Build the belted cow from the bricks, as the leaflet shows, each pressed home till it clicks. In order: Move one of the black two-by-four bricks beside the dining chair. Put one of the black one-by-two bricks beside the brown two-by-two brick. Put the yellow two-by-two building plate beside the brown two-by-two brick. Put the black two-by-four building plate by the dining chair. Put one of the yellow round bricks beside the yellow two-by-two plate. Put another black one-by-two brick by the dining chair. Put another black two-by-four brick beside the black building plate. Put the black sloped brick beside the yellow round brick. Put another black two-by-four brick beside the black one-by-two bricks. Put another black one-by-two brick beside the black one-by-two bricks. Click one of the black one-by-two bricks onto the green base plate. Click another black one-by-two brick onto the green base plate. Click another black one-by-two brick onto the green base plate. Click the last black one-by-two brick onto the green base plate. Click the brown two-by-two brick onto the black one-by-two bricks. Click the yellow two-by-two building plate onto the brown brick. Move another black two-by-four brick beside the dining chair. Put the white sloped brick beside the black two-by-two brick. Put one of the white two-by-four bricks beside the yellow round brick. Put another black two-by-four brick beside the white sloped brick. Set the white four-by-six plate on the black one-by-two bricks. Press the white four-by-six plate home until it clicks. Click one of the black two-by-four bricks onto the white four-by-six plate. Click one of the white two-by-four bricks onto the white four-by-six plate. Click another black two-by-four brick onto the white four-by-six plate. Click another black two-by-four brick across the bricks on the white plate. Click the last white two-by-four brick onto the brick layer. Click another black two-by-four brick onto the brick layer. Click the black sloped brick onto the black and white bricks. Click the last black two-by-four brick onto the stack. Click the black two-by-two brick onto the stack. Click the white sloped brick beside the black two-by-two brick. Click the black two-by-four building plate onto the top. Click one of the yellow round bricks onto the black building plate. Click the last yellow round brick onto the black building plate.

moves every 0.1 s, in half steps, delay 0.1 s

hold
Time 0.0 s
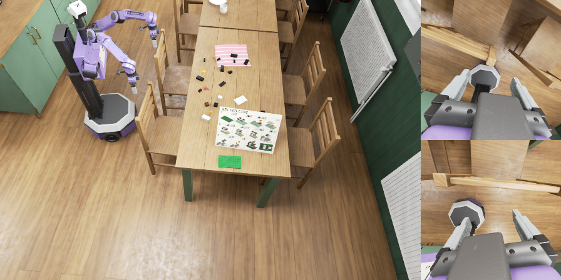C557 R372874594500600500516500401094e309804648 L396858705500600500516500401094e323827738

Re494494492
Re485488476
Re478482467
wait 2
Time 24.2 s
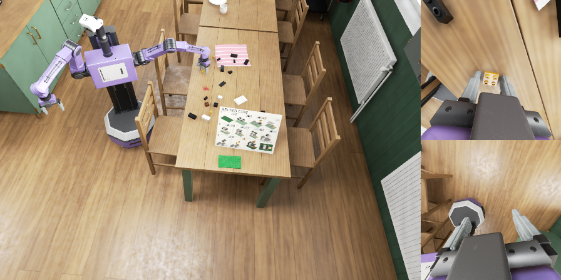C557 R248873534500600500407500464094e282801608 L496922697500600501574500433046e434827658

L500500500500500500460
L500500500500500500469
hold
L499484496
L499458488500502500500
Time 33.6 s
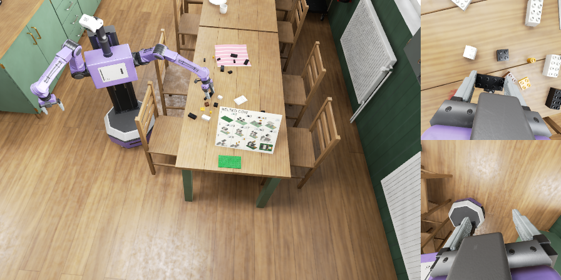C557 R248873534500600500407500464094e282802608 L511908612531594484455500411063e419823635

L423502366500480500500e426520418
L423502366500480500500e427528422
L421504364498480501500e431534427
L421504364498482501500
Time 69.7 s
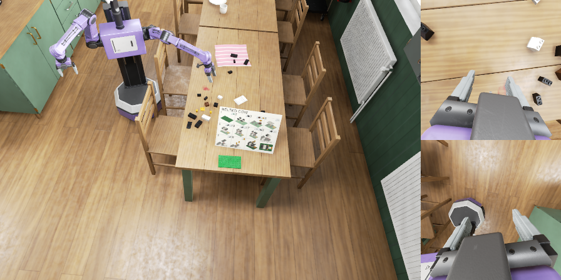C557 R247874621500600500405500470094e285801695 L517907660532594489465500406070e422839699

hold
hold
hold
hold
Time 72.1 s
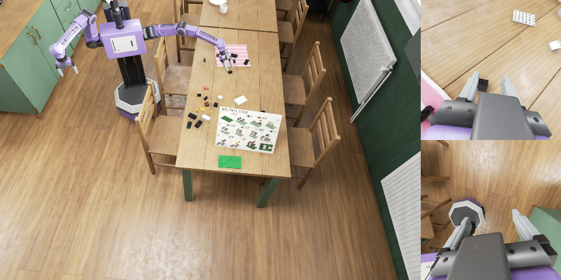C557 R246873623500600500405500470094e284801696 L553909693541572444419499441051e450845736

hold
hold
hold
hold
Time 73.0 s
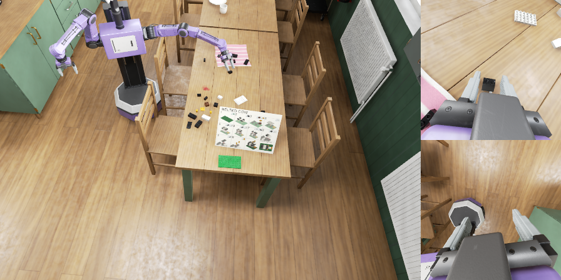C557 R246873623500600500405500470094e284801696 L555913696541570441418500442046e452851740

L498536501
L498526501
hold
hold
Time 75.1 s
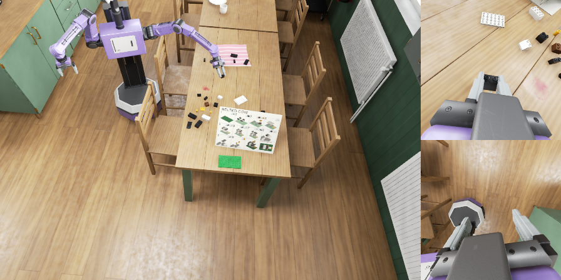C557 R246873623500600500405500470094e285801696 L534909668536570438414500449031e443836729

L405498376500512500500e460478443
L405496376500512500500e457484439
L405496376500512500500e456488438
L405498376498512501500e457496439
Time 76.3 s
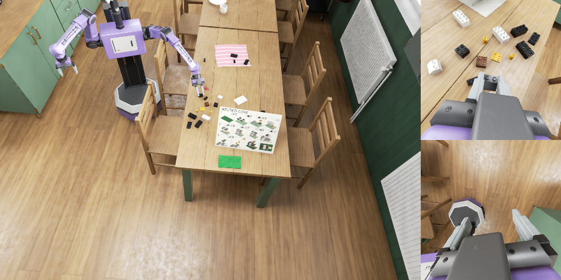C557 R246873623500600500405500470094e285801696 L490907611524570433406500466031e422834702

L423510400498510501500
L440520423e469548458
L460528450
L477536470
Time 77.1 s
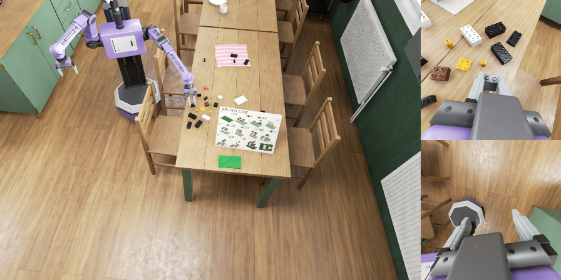C557 R246873623500600500405500470094e284801696 L477916593520570431404500471031e415847691

L500524500
hold
hold
hold
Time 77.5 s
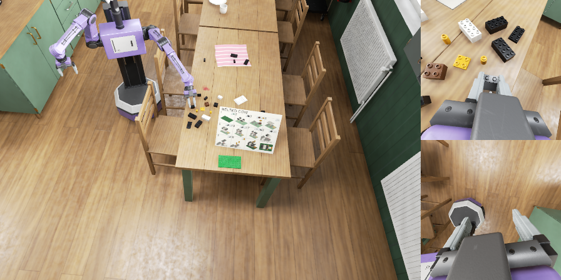C557 R245873623500600500405500470094e284801696 L477919593520570431404500472031e416849691

hold
hold
L500502500500500500513
hold
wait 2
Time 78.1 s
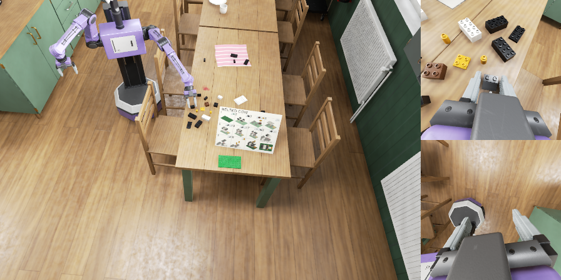C557 R246873623500600500405500470094e284801696 L477920593520570431404500471044e416849691

L498492501
L500470500
L502444506500500500508
L518428531502494499500
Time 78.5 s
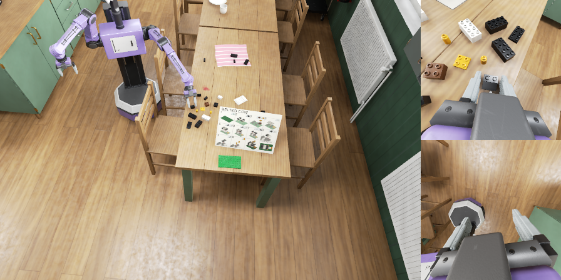C557 R246873623500600500405500470094e284801696 L477919593520570431404500471044e416849691

L535430564503488500500
L554450597504482502500
L567472617504478502500
L573490628504476502500e516436548
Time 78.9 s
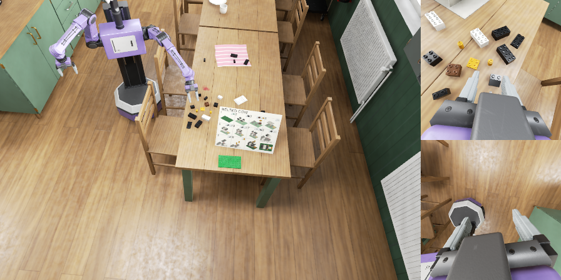C557 R245873623500600500405500470094e284801696 L482908602524570433406500466052e416836697

L575500631504476502500e519446548
L575502634504476502500
L575502634504474502500
L575502634504474502500
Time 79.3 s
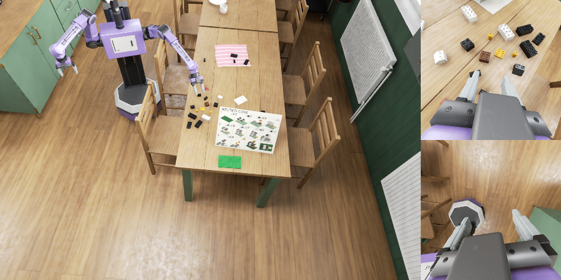C557 R246873623500600500405500470094e285801695 L492907620531572437410500455052e419829702

L575502634505474504500
L576502636505474504500
L575502634505476504500
L573502635504476502500e521486542
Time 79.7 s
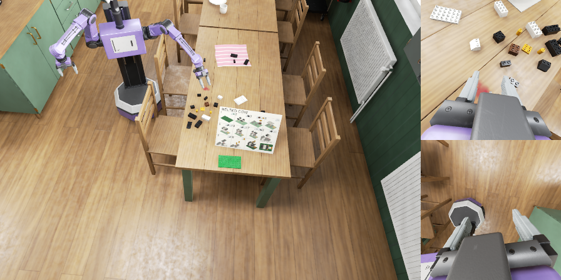C557 R246873623500600500405500470094e284801695 L506907643539574445418500442052e424823713

L573502635504476502500e520490537
L573502635504474502500e521494534
L573502635504474502500
L575500634504474502500
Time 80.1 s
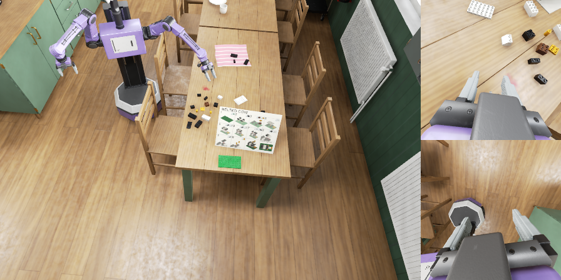C557 R246873623500600500405500470094e284801696 L516908661544575451425500433052e426822717

L575502634504474505500
L575500634504474505500
L573500635502474503500
L573500635504474502500
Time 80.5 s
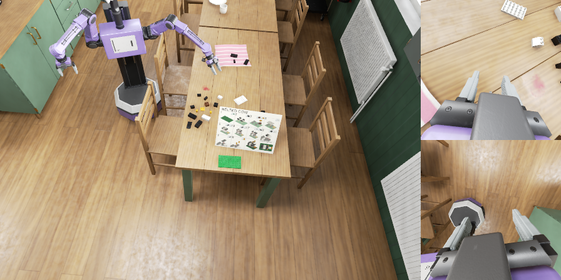C557 R246873623500600500405500470094e284801696 L528908682549577458435500424052e431823723

L573502635504476502500e535524527
L573502635502476503500e535530524
L573502635502474503500e537536527
L573500635502474503500e541540532
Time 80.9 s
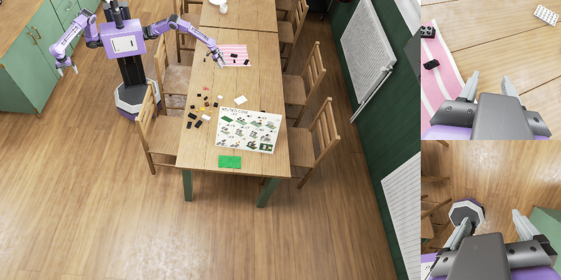C557 R246873623500600500405500470094e284801696 L541908705553578467447500415052e438827729

L573500635502474503500
L573500635502474503500
L573502635502474503500
L570502635502474503500
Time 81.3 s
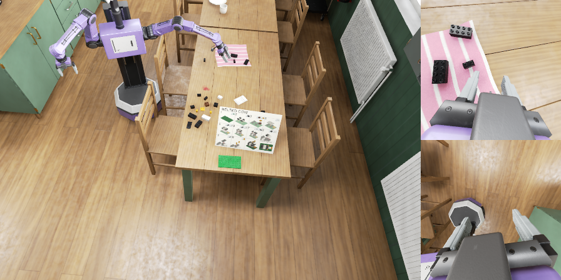C557 R246873623500600500405500470094e284801696 L551908723555580474458499409052e443832733

L569502630502476503500
L559508613502480503500
L547514590501484502500
L529514556
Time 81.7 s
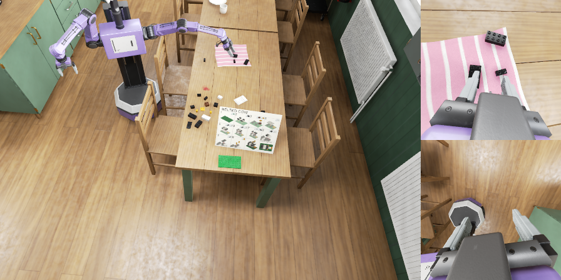C557 R246873623500600500405500470094e284801696 L562908743555581482470500405052e450844742

L516508528502494499500
L506502511
hold
hold
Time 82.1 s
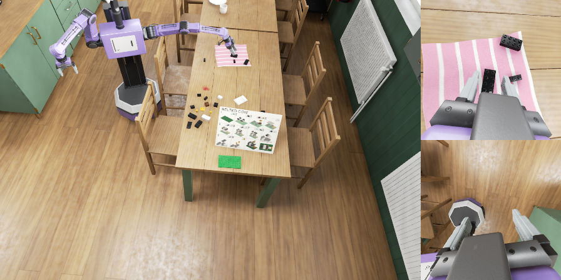C557 R246873623500600500405500470094e284801696 L565910750556582485474500403052e453850747

hold
L498516501500498500495
L498534501
L498548501
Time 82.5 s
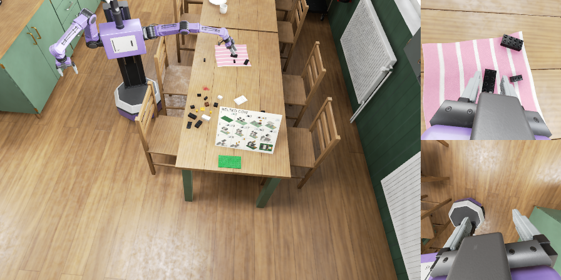C557 R246873623500600500405500470094e285801696 L565912751556581486475500403047e453851746

L498552501
L500538500
hold
hold
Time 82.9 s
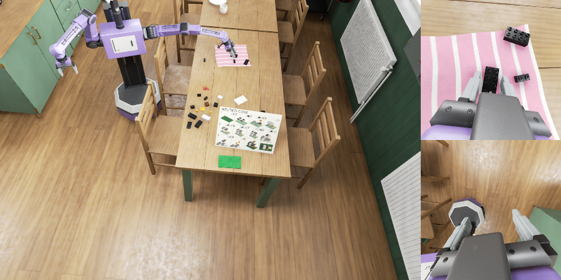C557 R246873623500600500405500470094e285801696 L565918751556582486475500403047e454853747

hold
hold
L498500501500498500460
L498500501500498500460
L500498500500500500462
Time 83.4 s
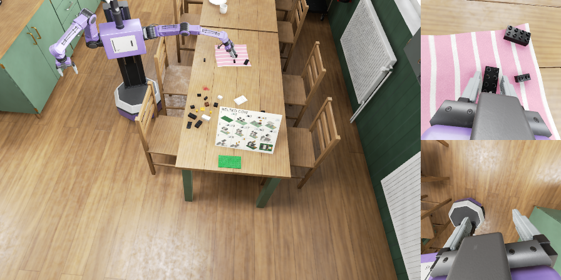C557 R246873623500600500405500470094e285801696 L565919751556582486475500403038e454854747

hold
L500484500
L500456500
L492428486
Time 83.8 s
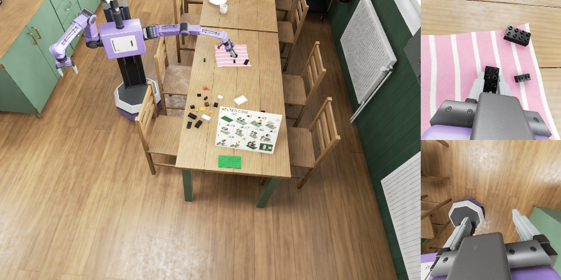C557 R246873623500600500405500470094e285801696 L565918751556582486475500403030e453853747

L477412462e475430459
L458420429500502500500e461414434
L440448400500504500500e451412417
L429474381500506500500e443418413
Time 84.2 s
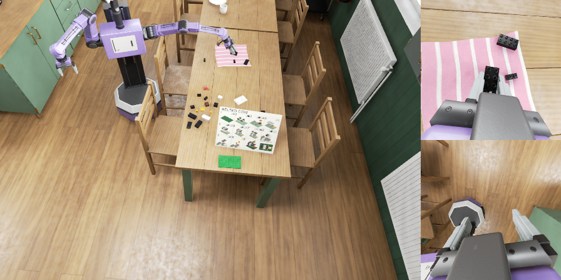C557 R246873623500600500405500470094e285801696 L563907746556581486475500403030e451844742

L422494371e440430413
L419500368498506501500e437442415
L418504366501506502500e435454419
L418504366501506502500e434464422
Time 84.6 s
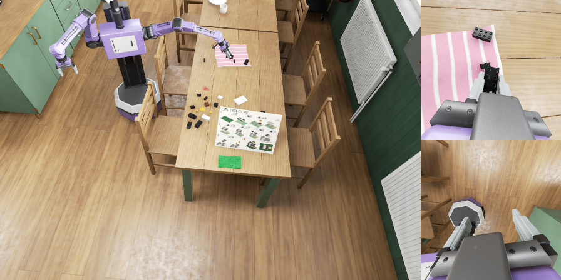C557 R246873623500600500405500470094e285801696 L552904728556581484473500404030e441832729

L420504365501506502500e434472425
L420504365498506501500e434478427
L420504365498508501500e432486429
L420504365e430492430
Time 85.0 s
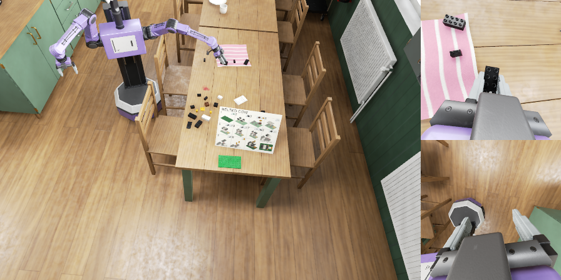C557 R246873623500600500405500470094e285801696 L537905704556581482469500405030e428827714

L418502366500508500500e429498431
L420502365e428504434
L420504365500506500500e428512436
L420504365501506502500e429518438
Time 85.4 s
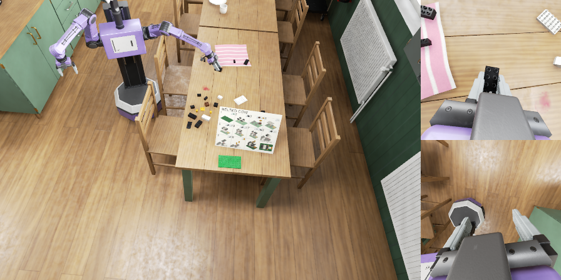C557 R246873623500600500405500470094e285801696 L526905686555581480466500406030e420826706

L420504365501508502500e429524441
L420502365
L420504365500506500500
L418504366498506501500
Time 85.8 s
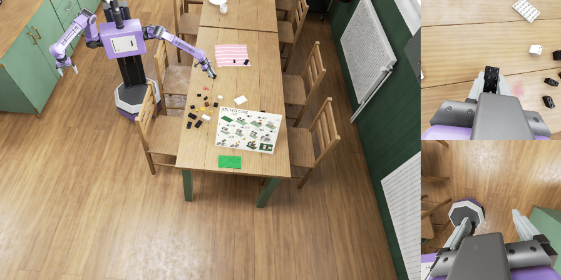C557 R246873623500600500405500470094e285801696 L514906665554581479463500407030e409830696

L420504365498506501500
L420502365498506501500
L420502365500508500500
L420502365e455554466
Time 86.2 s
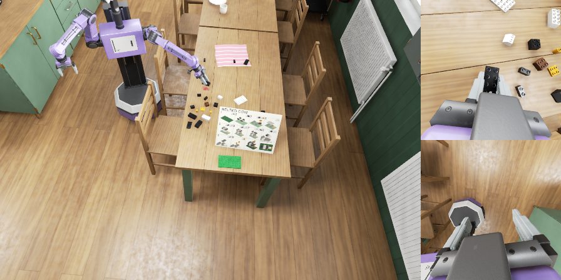C557 R246873623500600500405500470094e285801696 L502906644553582477461500408030e399835690

L420502365500508500500
L424506374
L432514389500506500500
L448522417
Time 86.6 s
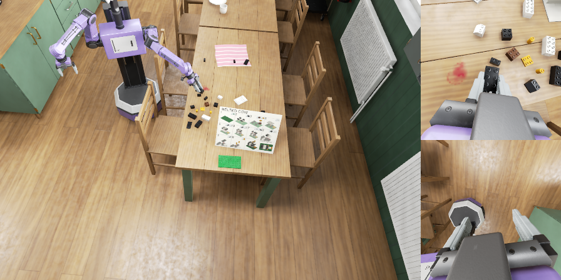C557 R246873623500600500405500470094e285801696 L489907624552582476457500410030e394843685

L465532443
L481538467
L490544483
L496546491
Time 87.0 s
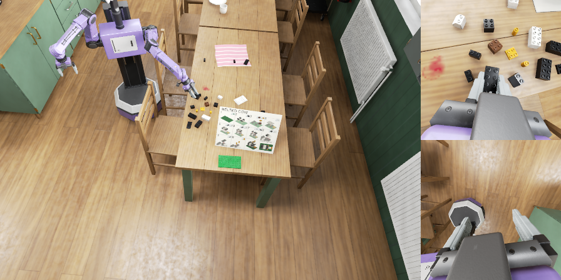C557 R246873623500600500405500470094e284801696 L482911612552582475456501410030e393851682

L498548497
L500540500
L500526500
hold
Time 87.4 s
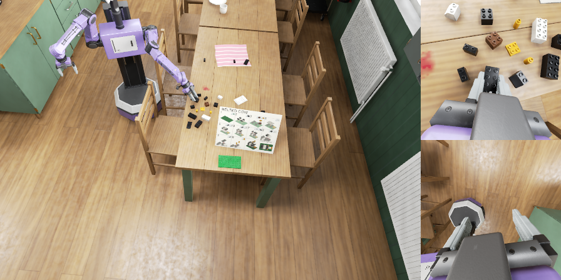C557 R246873623500600500405500470094e284801696 L482918612552582475456500410030e394854682

hold
hold
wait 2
L500502500500500500513
hold
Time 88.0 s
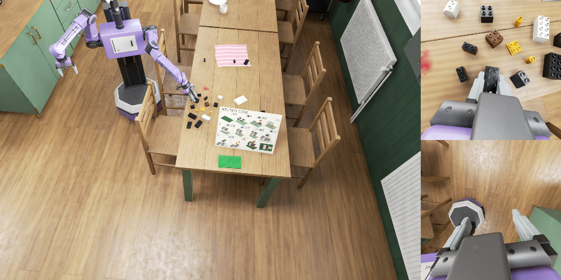C557 R245873623500600500405500470094e284801696 L482919612552582475456500410030e394854682

hold
hold
L500494500
L500470500
